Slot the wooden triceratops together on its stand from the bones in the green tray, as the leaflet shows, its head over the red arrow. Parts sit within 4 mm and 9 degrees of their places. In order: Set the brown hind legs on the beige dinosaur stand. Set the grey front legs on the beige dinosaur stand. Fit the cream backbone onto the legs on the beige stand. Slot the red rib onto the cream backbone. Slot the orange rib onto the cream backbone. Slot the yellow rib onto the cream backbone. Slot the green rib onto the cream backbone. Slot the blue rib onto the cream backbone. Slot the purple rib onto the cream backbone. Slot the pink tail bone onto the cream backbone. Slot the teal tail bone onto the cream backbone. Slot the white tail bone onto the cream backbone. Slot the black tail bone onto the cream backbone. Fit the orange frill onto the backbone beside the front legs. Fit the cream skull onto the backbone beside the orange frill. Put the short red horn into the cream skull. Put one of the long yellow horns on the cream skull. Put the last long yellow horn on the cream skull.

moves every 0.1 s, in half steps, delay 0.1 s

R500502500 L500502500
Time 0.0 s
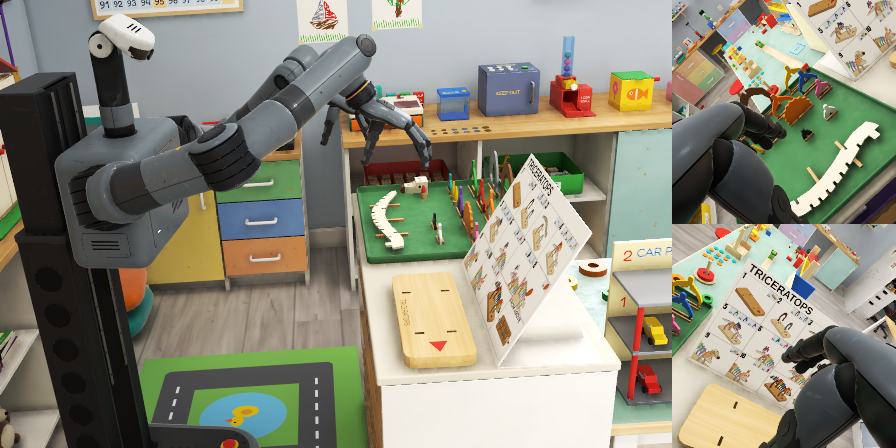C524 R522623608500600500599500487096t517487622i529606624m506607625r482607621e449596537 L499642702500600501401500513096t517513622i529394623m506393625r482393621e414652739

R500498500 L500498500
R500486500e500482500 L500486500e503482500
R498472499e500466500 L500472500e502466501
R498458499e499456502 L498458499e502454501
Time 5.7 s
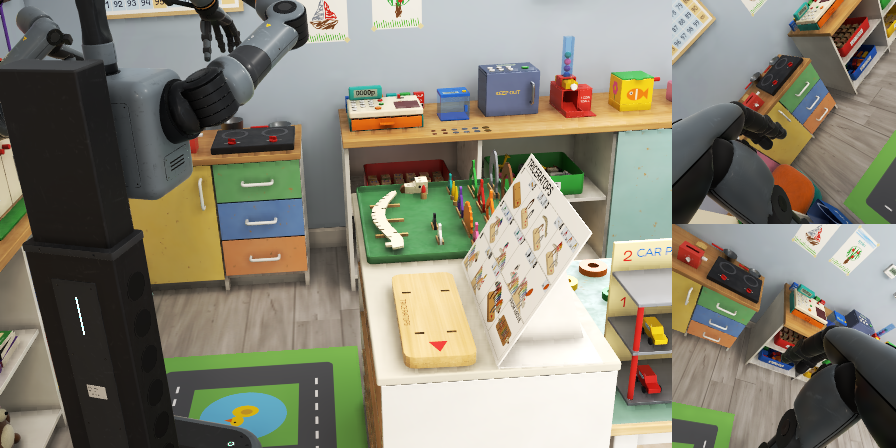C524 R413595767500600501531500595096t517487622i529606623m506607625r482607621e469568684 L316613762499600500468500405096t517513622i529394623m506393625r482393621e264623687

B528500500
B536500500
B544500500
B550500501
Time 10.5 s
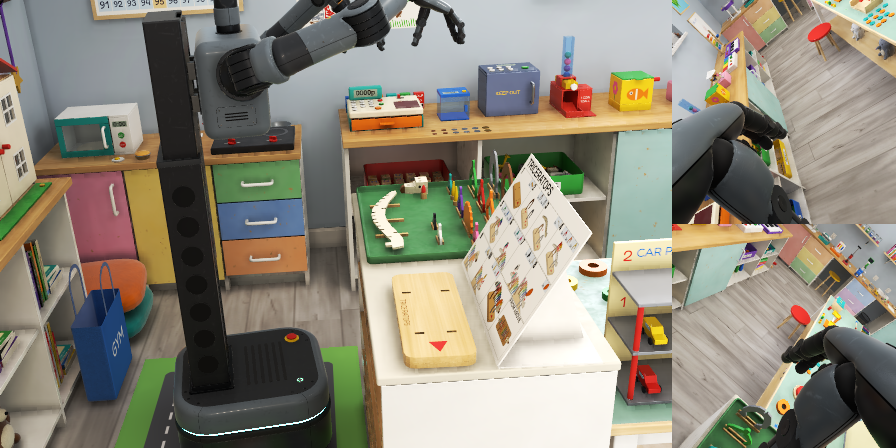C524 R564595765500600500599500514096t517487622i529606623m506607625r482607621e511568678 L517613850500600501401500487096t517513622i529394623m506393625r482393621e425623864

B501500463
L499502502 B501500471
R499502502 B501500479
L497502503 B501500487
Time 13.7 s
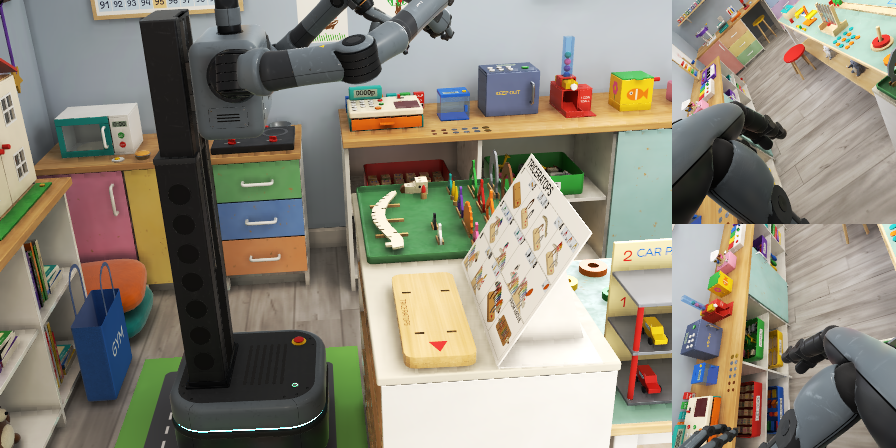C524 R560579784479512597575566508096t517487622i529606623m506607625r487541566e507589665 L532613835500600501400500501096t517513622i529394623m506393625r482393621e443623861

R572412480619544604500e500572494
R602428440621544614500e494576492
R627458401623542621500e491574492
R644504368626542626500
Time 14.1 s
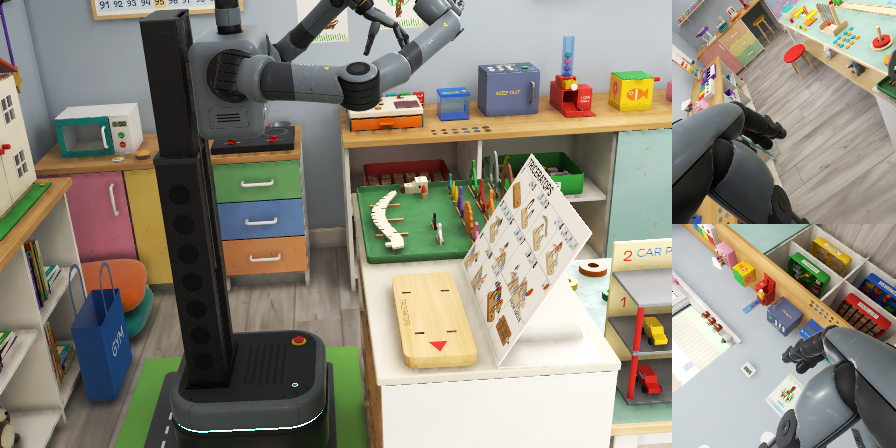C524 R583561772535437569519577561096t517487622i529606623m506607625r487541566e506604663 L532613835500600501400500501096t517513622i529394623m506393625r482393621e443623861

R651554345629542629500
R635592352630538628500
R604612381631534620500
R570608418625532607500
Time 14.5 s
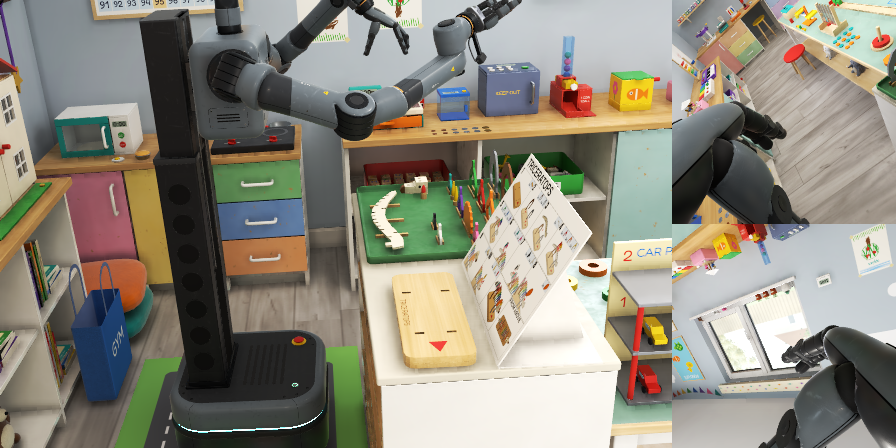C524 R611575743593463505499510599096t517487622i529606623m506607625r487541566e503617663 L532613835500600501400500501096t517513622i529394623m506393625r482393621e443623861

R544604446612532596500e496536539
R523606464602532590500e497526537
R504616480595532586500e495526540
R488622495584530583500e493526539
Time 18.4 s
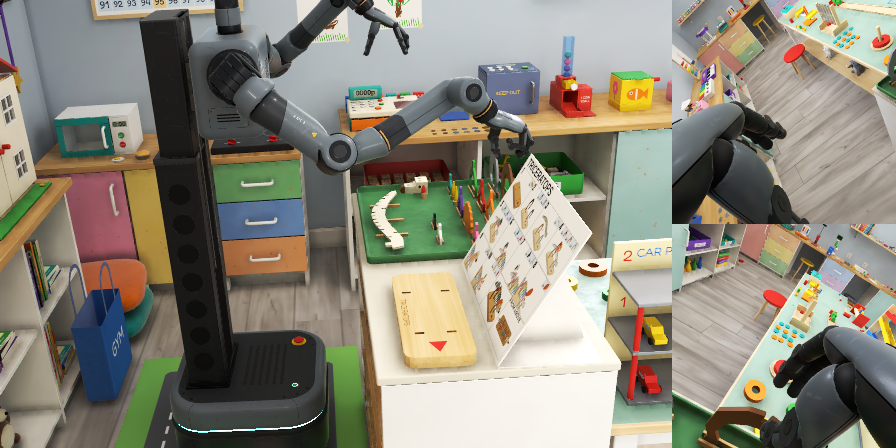C524 R602659709509598518600491501033t517520623i526569624m506570624r487541566e491643675 L532613835500600501400500501096t517513622i529394623m506393625r482393621e443623861

Rt500510499i500497499m500496499r500500499
Rt500502500i500501500m500501500r500500501
Rt500503500i500499500m500499500r500499500
Rt500498501i500503501m500503501r500500501
hold
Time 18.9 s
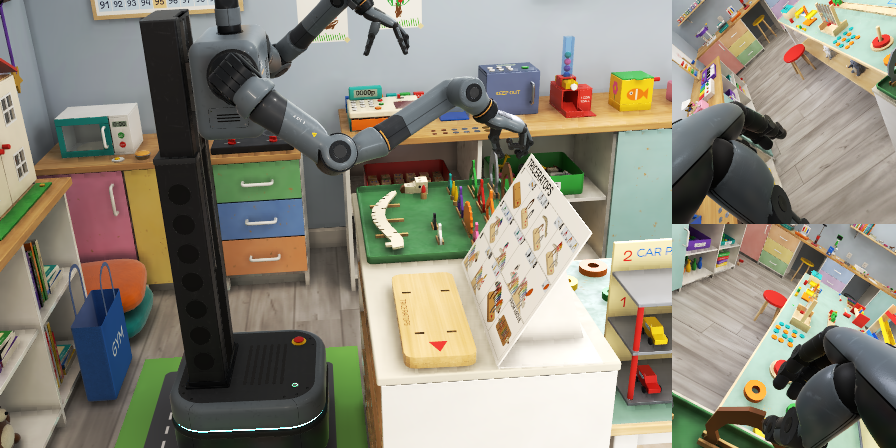C524 R602659709509598518600491501029t517524624i526569625m506570625r487540567e491643675 L532613835500600501400500501096t517513622i529394623m506393625r482393621e443623861

hold
R499522502t500505500i499494500m500495500
R497540503502502501500t500507500
R496546502i499494500m500494500
R499538502500500500500t500505500i499494500m500494500
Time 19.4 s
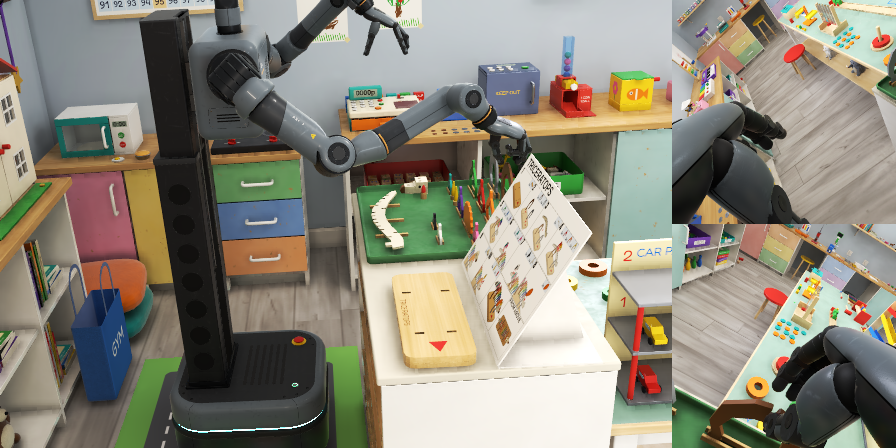C524 R601665709508598518600492500020t517529624i525564625m506565625r487540567e490645676 L532613835500600501400500501096t517513622i529394623m506393625r482393621e443623861

R500530500t500505500i499494500m500495500
R500520500t500505500i499494500m500494500
Rt500505500i499493500m500494500
Rt500505500i499493500m500494500
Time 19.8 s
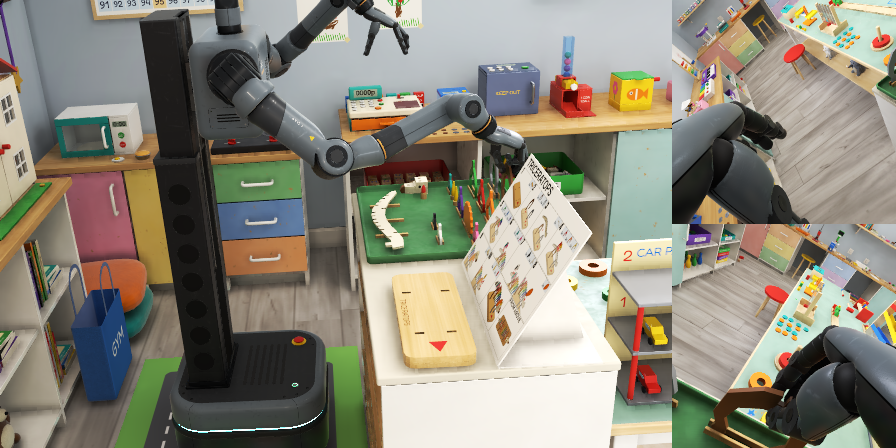C524 R601669709508598518600492501009t517534624i525558625m506560625r487540567e489646676 L532613835500600501400500501096t517513622i529394623m506393625r482393621e443623861

R500502500t500505500i499494500m500494500
Rt500501499i500497499
Rt501512496i499492497m500495497r500500498
R500502500t502523490i499488494m500491494r500500497
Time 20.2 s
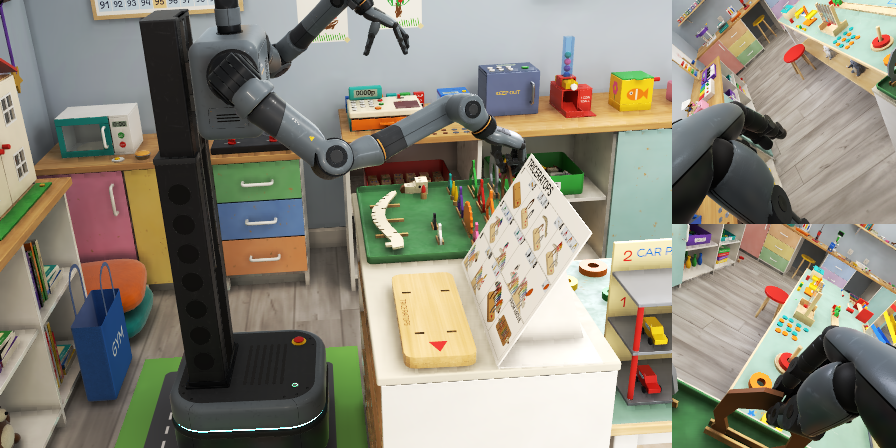C524 R601669709508598518600491501003t517535624i524554625m506554625r487541567e489646676 L532613835500600501400500501096t517513622i529394623m506393625r482393621e443623861

R500490500t504532485i499484492m500488492
R500476500t504530486r500500497
R500462500r500500497
R500456500i499483493
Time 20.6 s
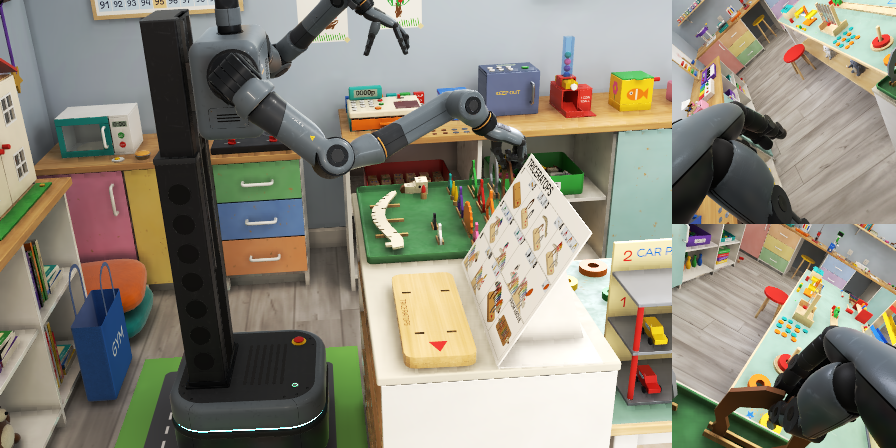C524 R601664709508598518600491501000t516538623i524554625m506554624r487541563e490645676 L532613835500600501400500501096t517513622i529394623m506393625r482393621e443623861

R500456500r500500497
R498464499
R500480500
Rr500501497
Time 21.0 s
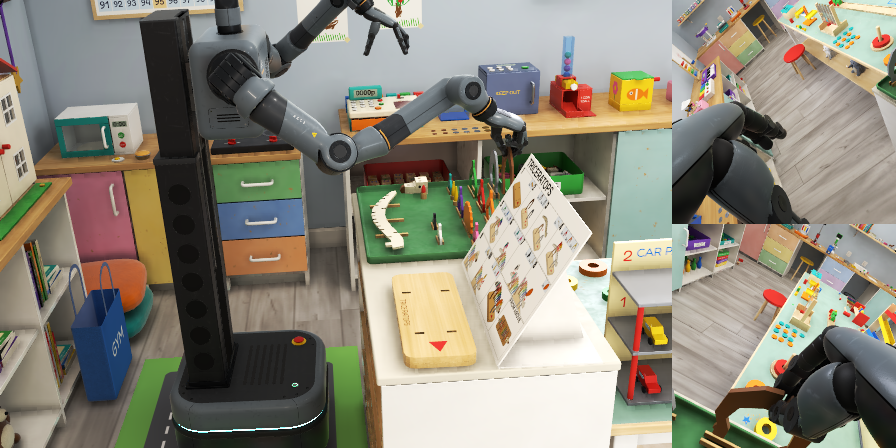C524 R601657709508598518600491501000t516538623i524554625m506554624r487541560e491643676 L532613835500600501400500501096t517513622i529394623m506393625r482393621e443623861

hold
hold
hold
Rt505528487r500501499
R498488499
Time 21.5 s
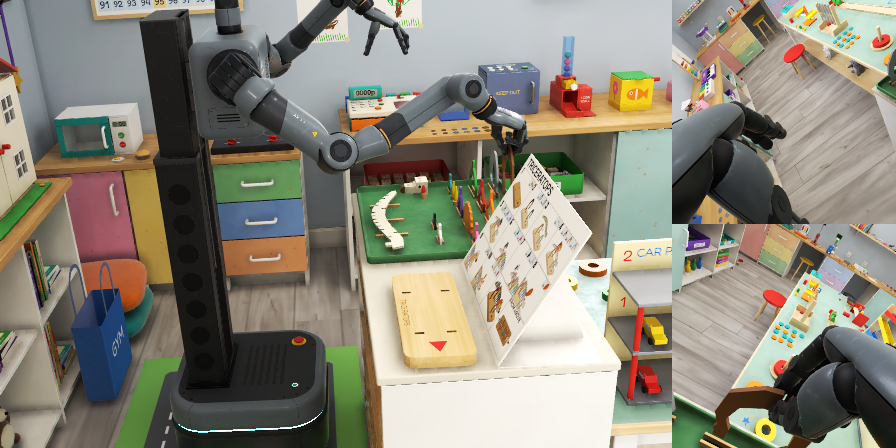C524 R601657709508598518600491501000t517538623i524554625m506554624r487542557e492643676 L532613835500600501400500501096t517513622i529394623m506393625r482393621e443623861

R498464499
R497436495500502500500
R492414488498506499500
R477416472497512497500
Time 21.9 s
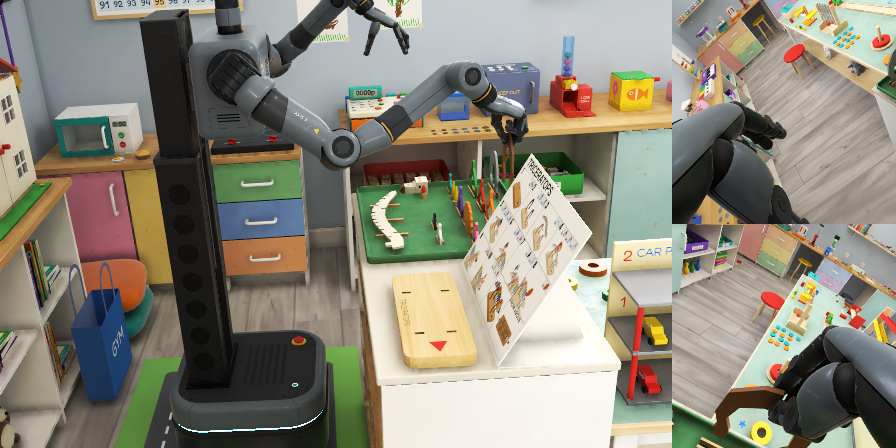C524 R601644708509598518600491499000t517538623i524554625m506554624r486542557e494640675 L532613835500600501400500501096t517513622i529394623m506393625r482393621e443623861

R455440451497522497500
R441474434495532496500
R436502424494536495500
R434522423494536495500
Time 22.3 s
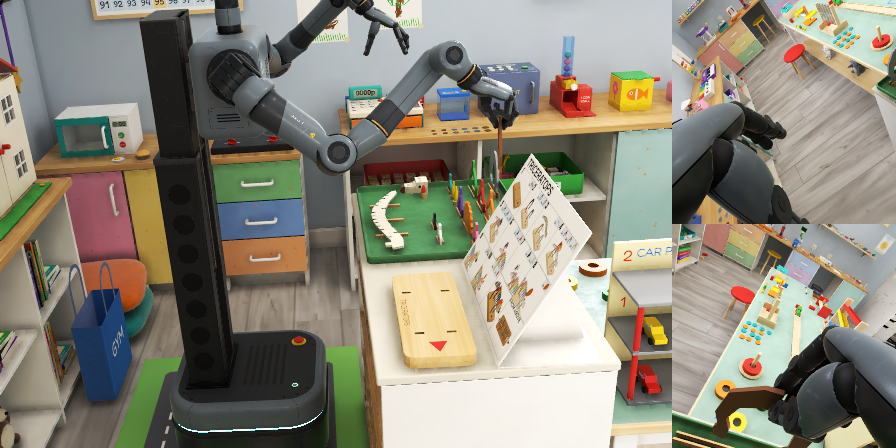C524 R590636695516598512597487479000t517538623i524554625m506554624r486542557e489645670 L532613835500600501400500501096t517513622i529394623m506393625r482393621e443623861

R433530421494536495500
R433532421494536495500
R432530423494536495500
R432530423493536496500
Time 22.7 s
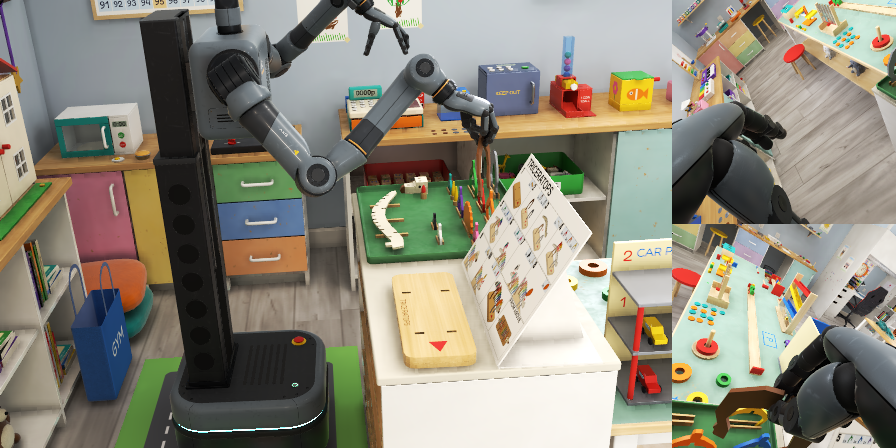C524 R576641677523597503587481455000t517538623i524554625m506554624r486542557e475655664 L532613835500600501400500501096t517513622i529394623m506393625r482393621e443623861

R434532423493538496500
R434532423494538495500
R433530421494536495500e440522478
R433530421494536495500e440518478
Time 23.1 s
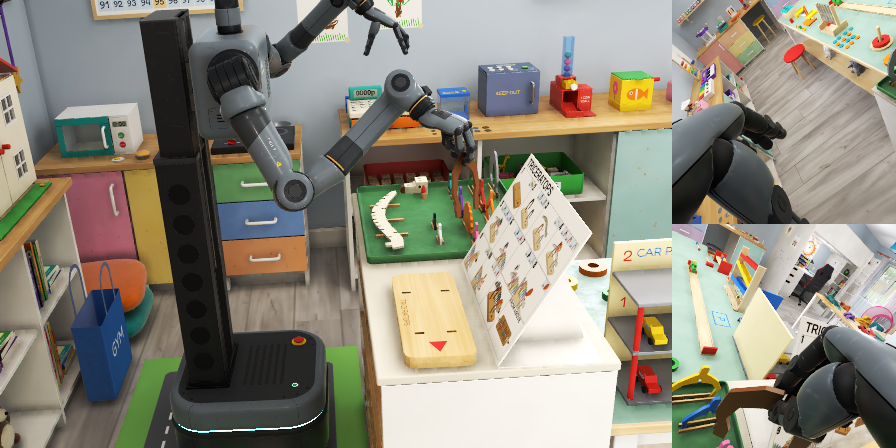C524 R564646662526596493573476436000t517538623i524554625m506554624r486542557e465660661 L532613835500600501400500501096t517513622i529394623m506393625r482393621e443623861

R434530423494538495500e442516485
R434530423494538495500e442514487
R434530423493536496500e444510489
R436532424495536496500e447508491
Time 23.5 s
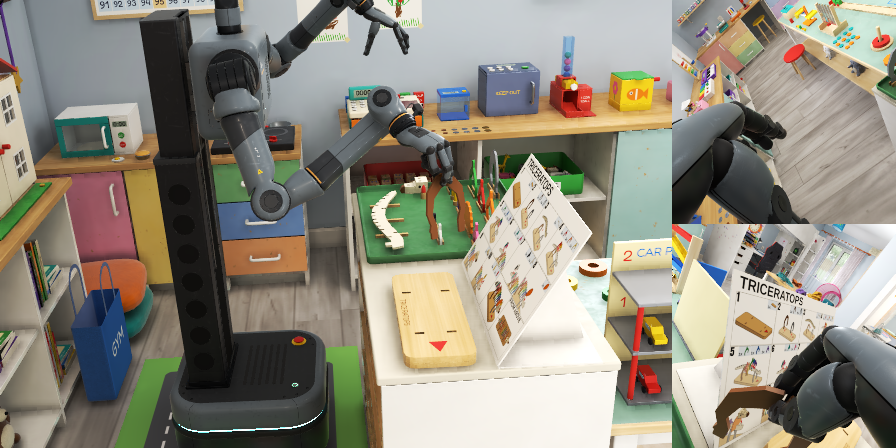C524 R548653643527594480549469419000t517538623i524554625m506554624r486542557e449665657 L532613835500600501400500501096t517513622i529394623m506393625r482393621e443623861

R439530424494536495500
R446530425494538495500
R457528424494538495500
R473530424494536495500
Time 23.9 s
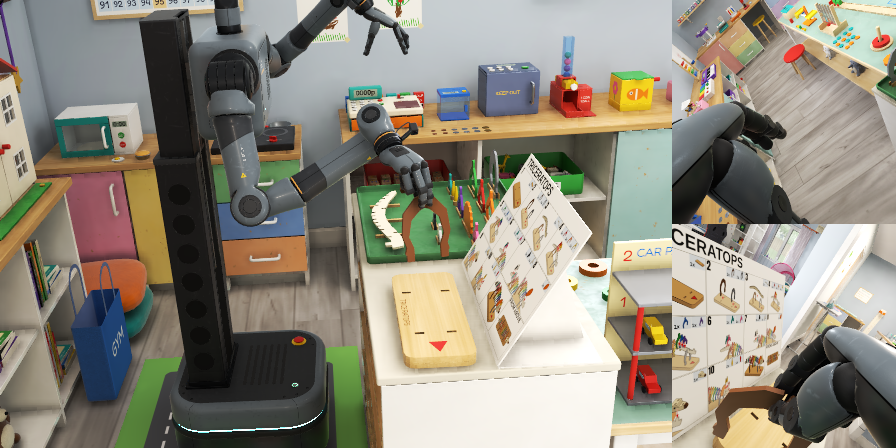C524 R537658628525593471527465410000t517538623i524554625m506554624r486542557e441666656 L532613835500600501400500501096t517513622i529394623m506393625r482393621e443623861

R487530426494536495500t505528487i499482492m500488494e509496492
R498524435494532495500
R505518449495524496500
R505512470497516497500
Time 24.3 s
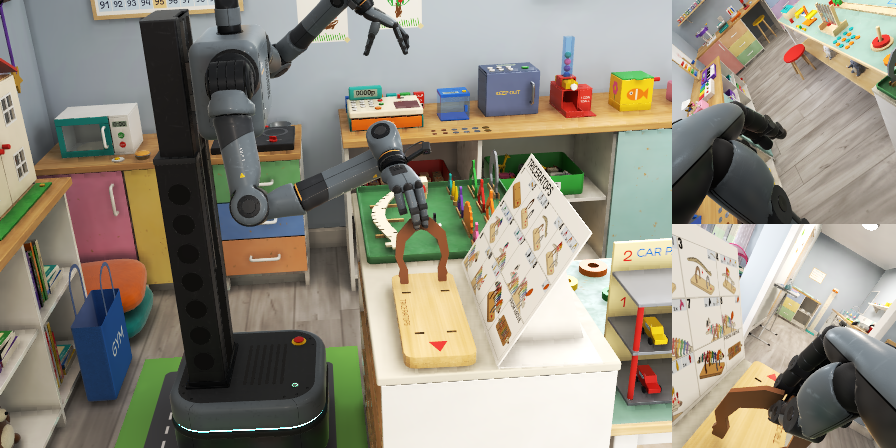C524 R535663612520590462502461408000t517538623i524554625m506554624r486542557e442665655 L532613835500600501400500501096t517513622i529394623m506393625r482393621e443623861

R500506487
hold
R500502500
hold
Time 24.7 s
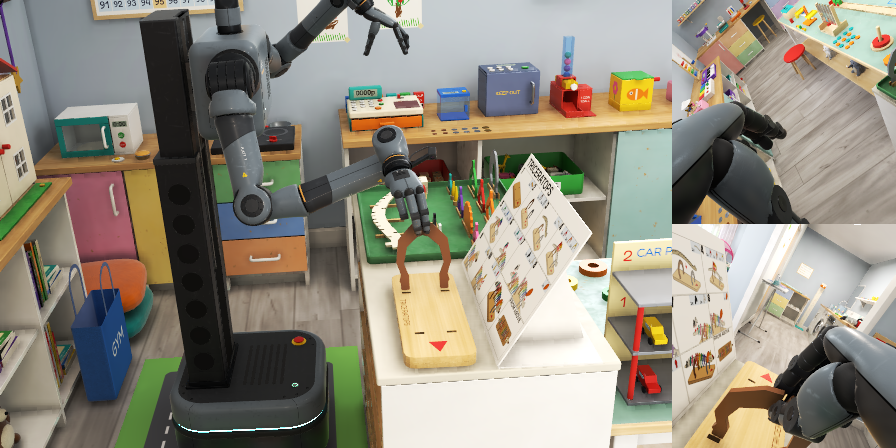C524 R535664610519590460498460408000t517538623i524554625m506554624r486542557e443665655 L532613835500600501400500501096t517513622i529394623m506393625r482393621e443623861

R502504501499498502500
R504508501
R503510500499498502500
R502510501
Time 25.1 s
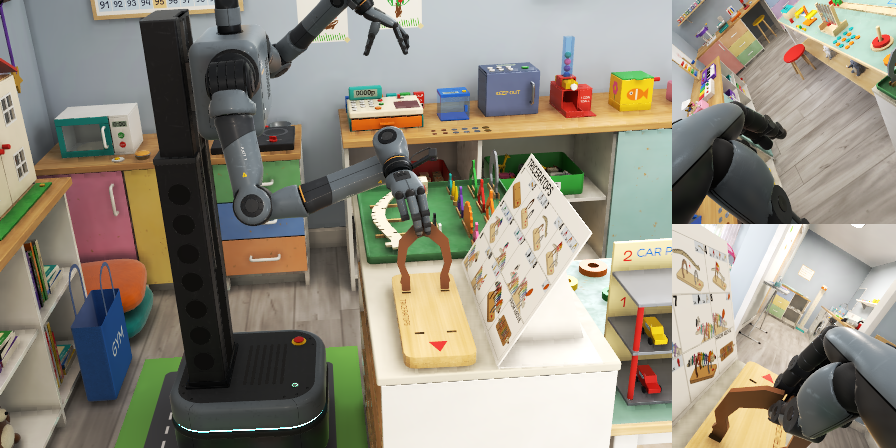C524 R536665610518590460500459409000t517538623i524554625m506554624r486542557e443665655 L532613835500600501400500501096t517513622i529394623m506393625r482393621e443623861

R500510503
R499508504
R499504504503500500500
R500502500506500500500
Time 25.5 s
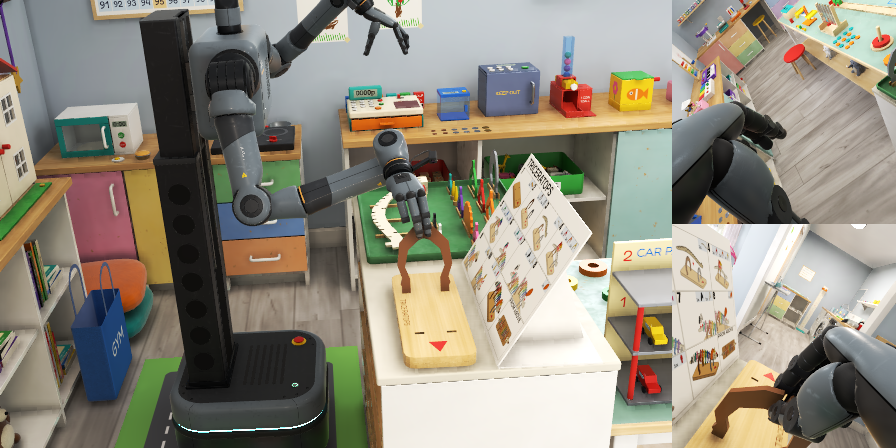C524 R536666611518590460500460408000t517538623i524554625m506554624r486542557e442666656 L532613835500600501400500501096t517513622i529394623m506393625r482393621e443623861

R500500494508500499500
R499498489513500500500
R499498486513500500500
R500498484511500499500
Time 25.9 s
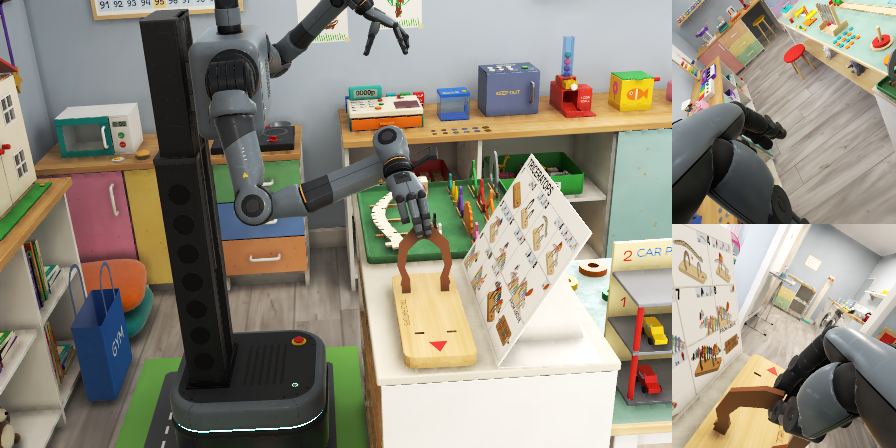C524 R536666609518593468500467406000t517538623i524554625m506554624r486542557e444665656 L532613835500600501400500501096t517513622i529394623m506393625r482393621e443623861

R500500487510500501500
R500502487510500501500
R499504489
R500502494503500500500
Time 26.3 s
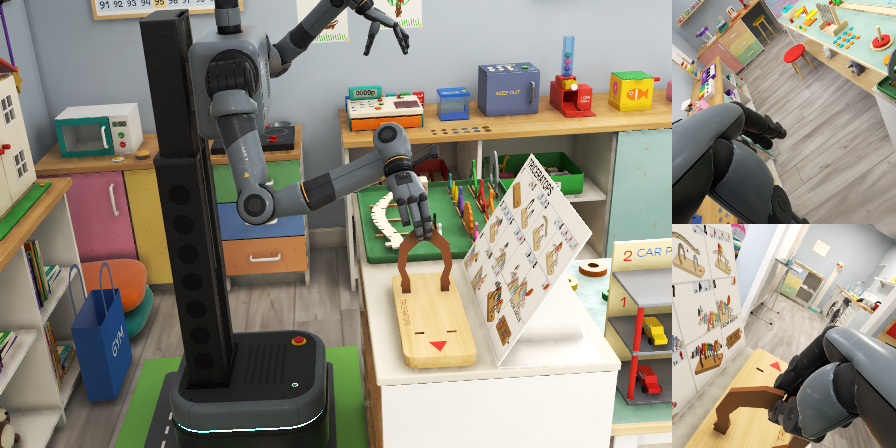C524 R536666607518595474500473404000t517538623i524554625m506554624r486542557e446665656 L532613835500600501400500501096t517513622i529394623m506393625r482393621e443623861

hold
hold
hold
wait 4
R499504486511500499500
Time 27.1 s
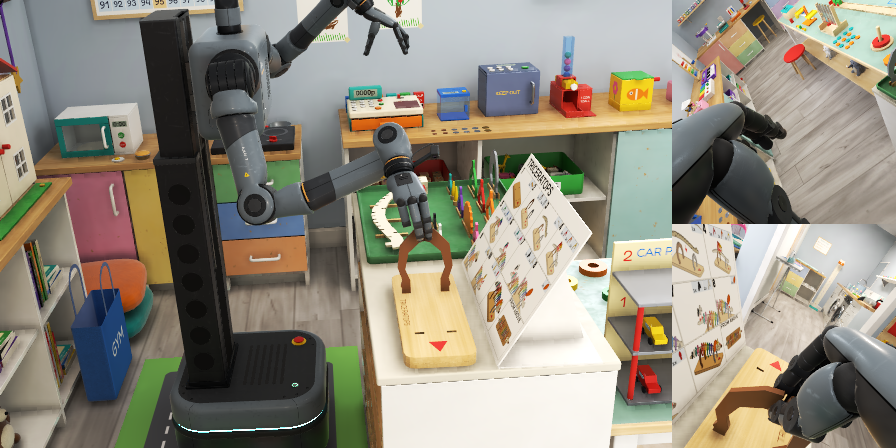C524 R536666607518595474500474403000t517538623i524554625m506554624r486542557e446665656 L532613835500600501400500501096t517513622i529394623m506393625r482393621e443623861

R501506472520500498500
R500508469521500500500
R500508476516500500500
R499506486510500501500e506494490
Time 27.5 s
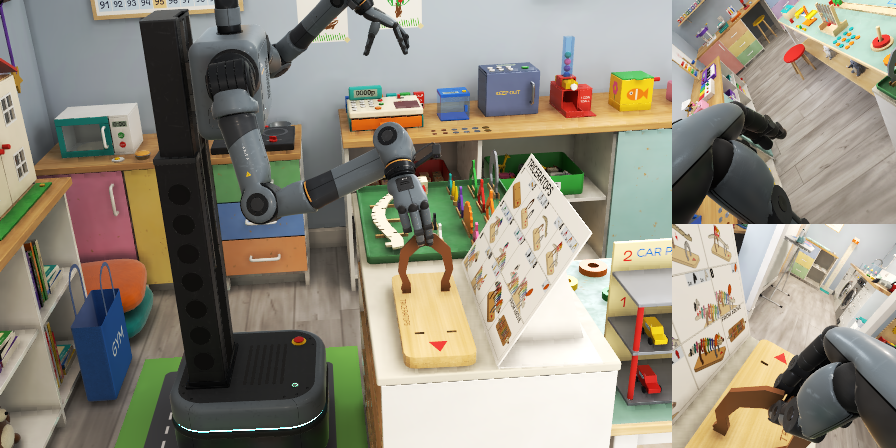C524 R536667602518598488500488401000t517538623i524554625m506554624r486542557e449664655 L532613835500600501400500501096t517513622i529394623m506393625r482393621e443623861

R498506493
R500506497
R500506500
hold
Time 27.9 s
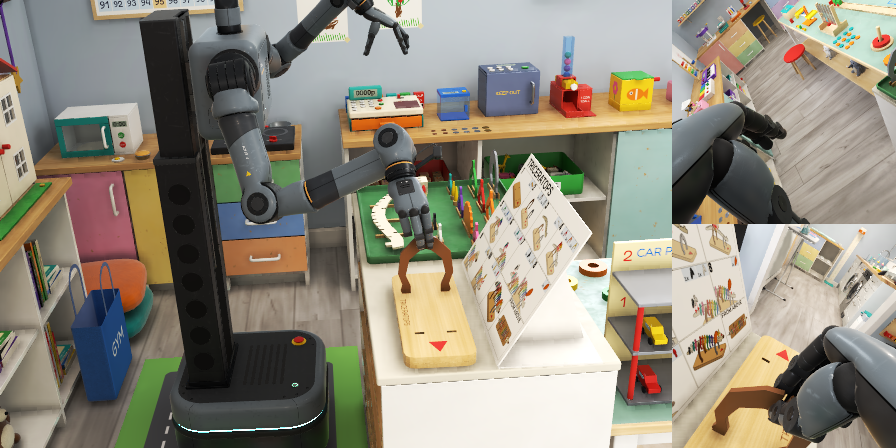C524 R536668601518598490500489401000t517538623i524554625m506554624r486542557e449664654 L532613835500600501400500501096t517513622i529394623m506393625r482393621e443623861

R500504500
hold
Rt506528487i498481491m500489494
Rt504522492i499486494m500491496
Rt501508498i500495498m500497499
Rt500499500i500501500m500501500
Ri500501500m500501500
Rt500499500i500502500m500502500
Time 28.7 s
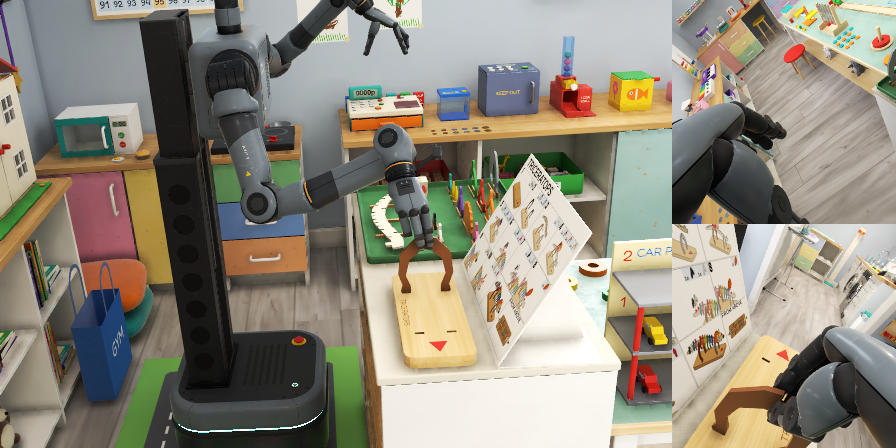C524 R536668601518598489500489401003t517536624i524555625m506555625r486542557e449664654 L532613835500600501400500501096t517513622i529394623m506393625r482393621e443623861

Rt500498500i500502500m500502500
Rt500495499i501509500m500506499r500499502
Rt500493499i501508499m500507499r500499505
Rt500496500i501506499m500505500r500499505
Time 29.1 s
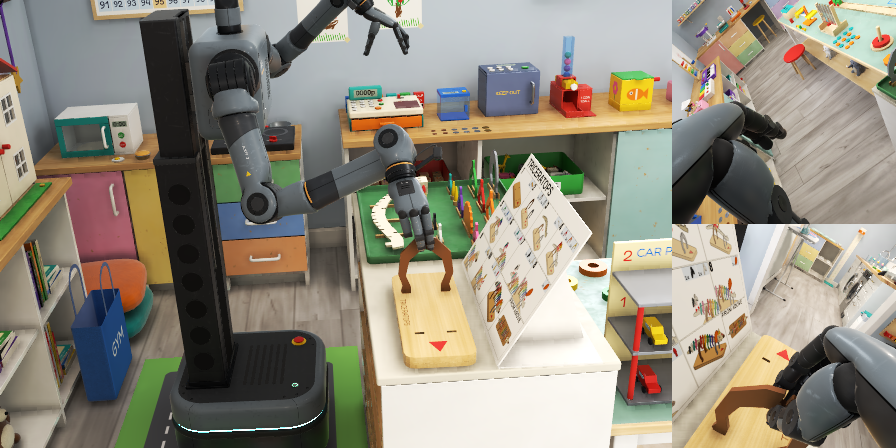C524 R536668601518598490500489401011t517533623i525560625m506559624r487542558e449664654 L532613835500600501400500501096t517513622i529394623m506393625r482393621e443623861

Ri500502500r500499506
Rm500501501r500499505
Ri500499500r500499504
hold
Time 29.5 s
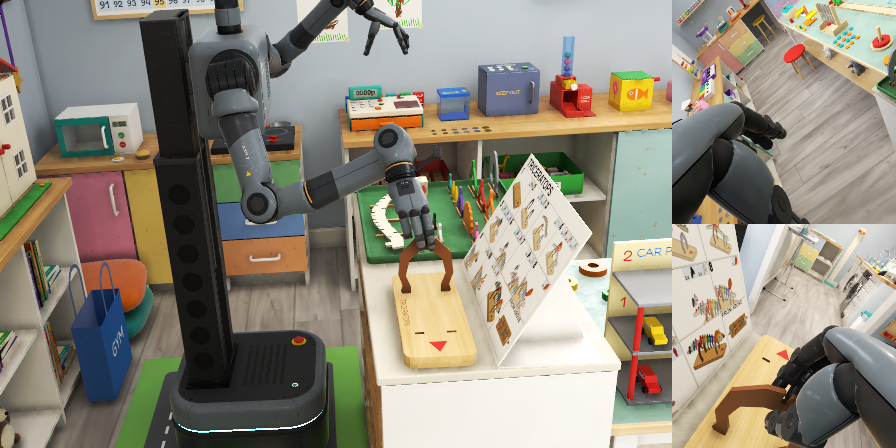C524 R536668601518598489500489401018t517530623i525564625m506563625r487540565e449664654 L532613835500600501400500501096t517513622i529394623m506393625r482393621e443623861

Rr500500501
Rr500500501
R500498500t500497500i500503500m500503500
R500476500t500493500i501507500m500507500
R500448500
R504420511500496500500
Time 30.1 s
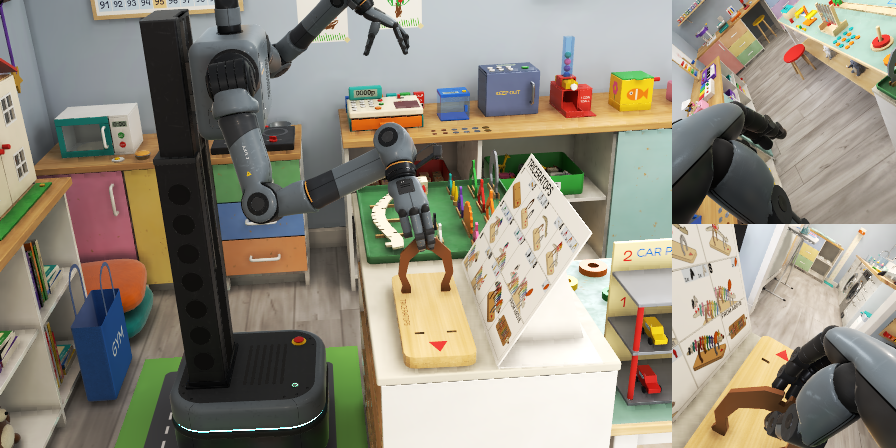C524 R536664601518598489500489401026t517526624i525568625m506568625r487540567e451663653 L532613835500600501400500501096t517513622i529394623m506393625r482393621e443623861

R510406525499492502500
R522422551497484503500e543478487
R536450575496478505500e537484497
R543482592495472506500e528494511
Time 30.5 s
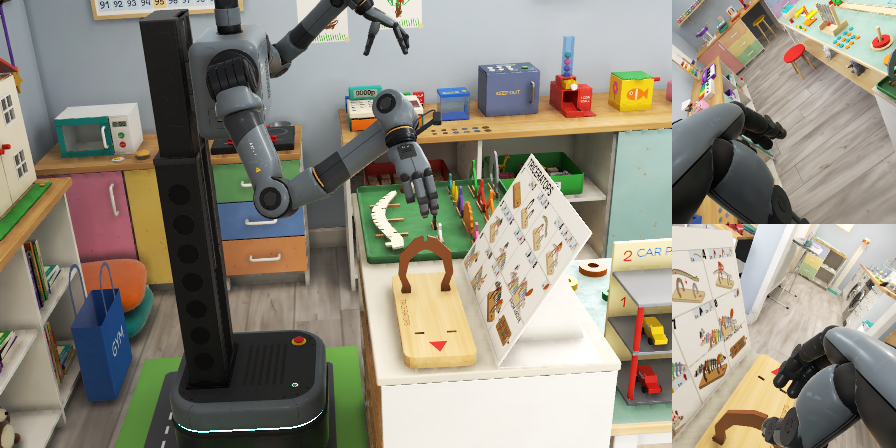C524 R538648607518598490507488401031t517523623i526570625m506570625r487540567e458659651 L532613835500600501400500501096t517513622i529394623m506393625r482393621e443623861

R544504599495470506500e518502518
R543514600495470506500e516504521
R544516599496470505500e517502523
R544516599498468506500e520500523
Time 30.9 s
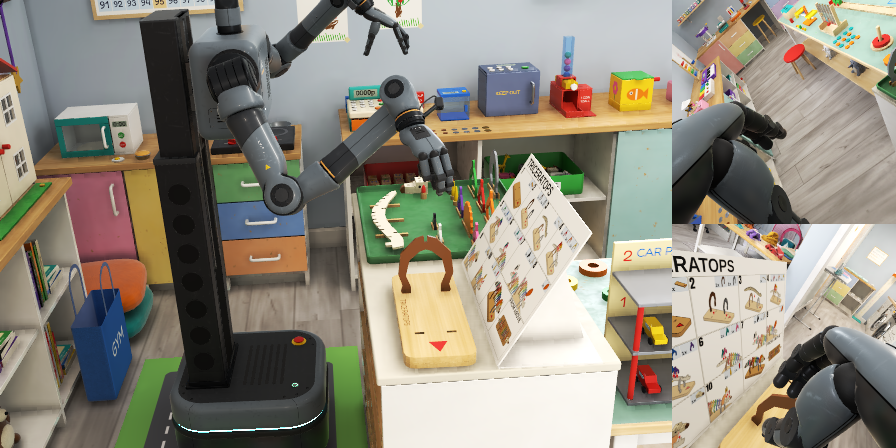C524 R548646627516598489528485405031t517523623i526570625m506570625r487540567e462660655 L532613835500600501400500501096t517513622i529394623m506393625r482393621e443623862

R546516600498468506500e523498522
R546516600496470505500e525496524
R545518602495470506500e527494523
R543518600495468506500
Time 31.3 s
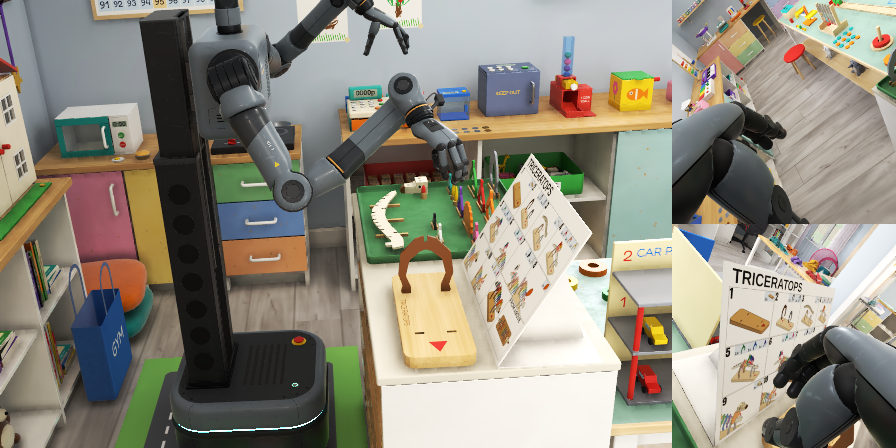C524 R557649649514598489549483415031t517523623i526570625m506570625r487540567e466659660 L532613835500600501400500501096t517513622i529394623m506393625r482393621e443623861

R544516599496468505500
R544516599496470505500
R544516599496470505500
R546516600496470505500
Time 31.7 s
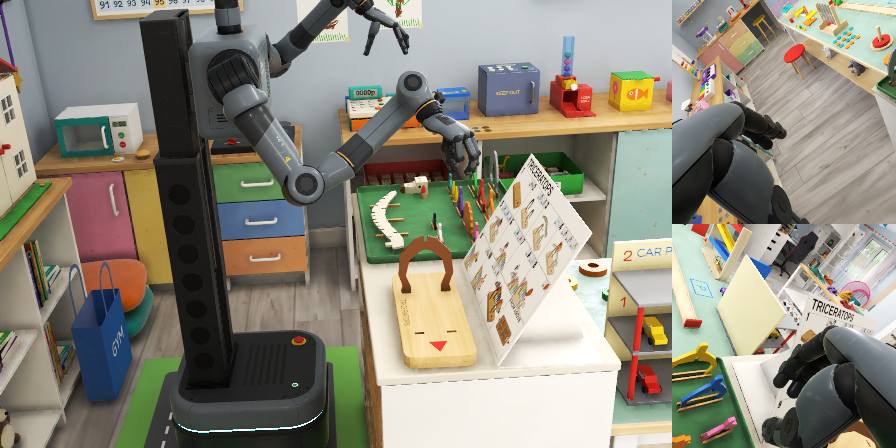C524 R568653673512598488570483431031t517523623i526570625m506570625r487540567e474657667 L532613835500600501400500501096t517513622i529394623m506393625r482393621e443623861

R544516599496468505500
R543516600496468505500e538478530
R544514599496470505500e539474531
R544514599496470505500e543468524
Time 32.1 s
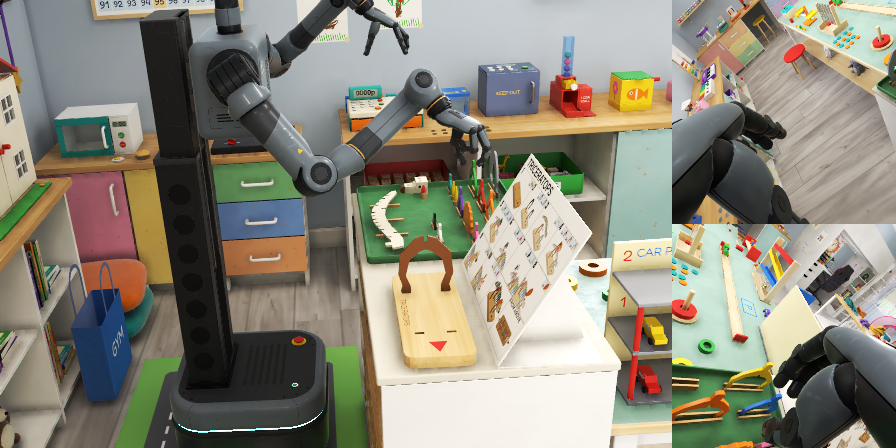C524 R577656695511598487585484450031t517523623i526570625m506570625r487540567e481653674 L532613835500600501400500501096t517513622i529394623m506393625r482393621e443623861

R544516599496468505500e547462519
R546518600496468505500e548454518
R545516602498470506500e550448522
R543516600498470506500e550442525
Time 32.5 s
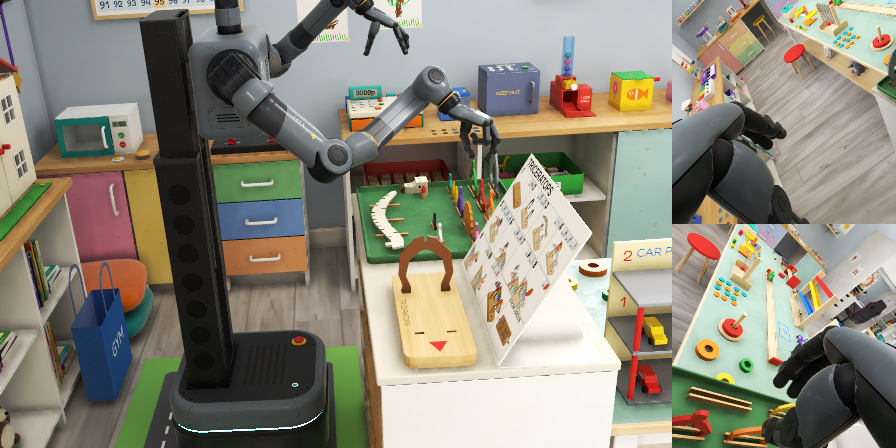C524 R587659717510598485595486471031t517523623i526570625m506570625r487540567e492643679 L532613835500600501400500501096t517513622i529394623m506393625r482393621e443623861

R544516599496468505500e549436529
R544514596496470505500e542436544
R543514592498472506500e532442561
R534512577499476504500
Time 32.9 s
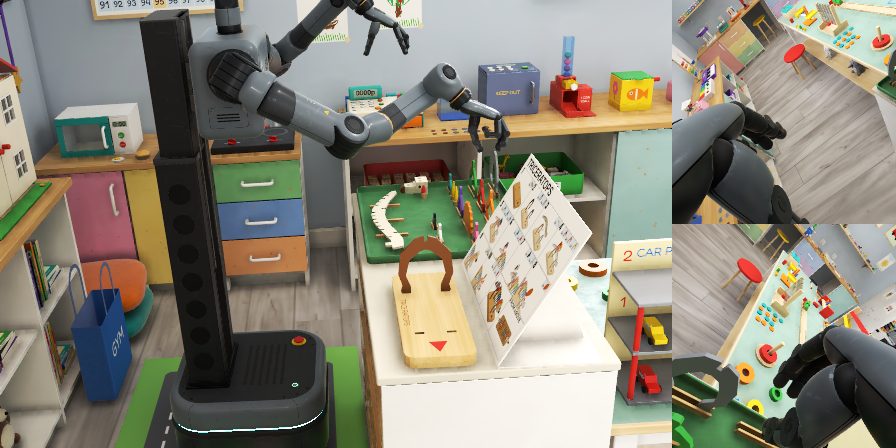C524 R596662738509598483599490493031t517523623i526570625m506570625r487540567e500630690 L532613835500600501400500501096t517513622i529394623m506393625r482393621e443623862

R526508556499482502500
R514504530500490500500
R505502510
hold
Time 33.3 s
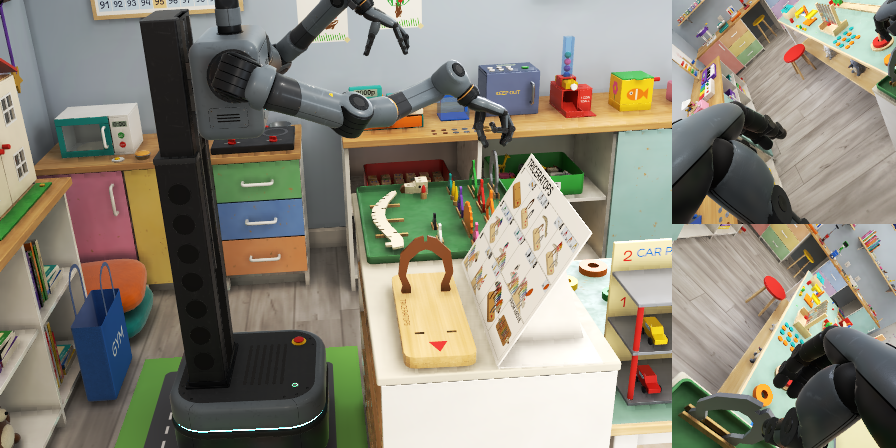C524 R600663748509598482600492504031t517523623i526570625m506570625r487540567e502626697 L532613835500600501400500501096t517513622i529394623m506393625r482393621e443623862

hold
R500520500t500503500i500497500m500497500
R500536500501500498500t500505500i500495500m500494500
R500542500t500505500
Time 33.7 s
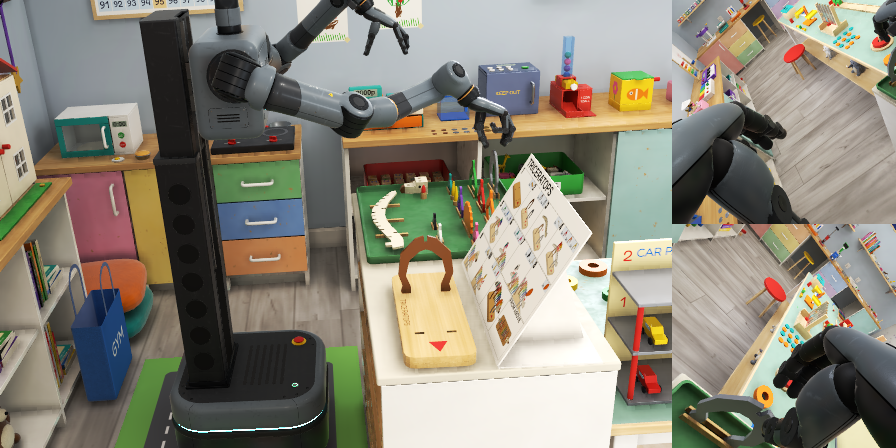C524 R600664748509598483600491504030t517523623i526570625m506570625r487540567e501626697 L532613835500600501400500501096t517513622i529394623m506393625r482393621e443623862

R500538497t500505500i500495500m500494500
R500528500t500504500i500495500m500494500
R500520500t500504500i500495500m500494500
Rt500504500i500495500m500494500
